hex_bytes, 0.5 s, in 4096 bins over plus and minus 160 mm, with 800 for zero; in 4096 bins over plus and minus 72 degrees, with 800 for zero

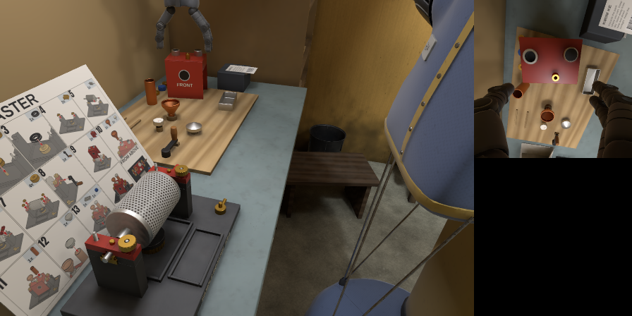R -170 287 1135, 1 100 -1, 99 -1 -11, 144, tips 0 -84 177, 15 83 178, -15 83 178. Camera 1293, 1 55 84, 100 -3 0

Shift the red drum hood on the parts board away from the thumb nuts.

A387B38F07FE7FF7CC0CC800800800800800800800800800
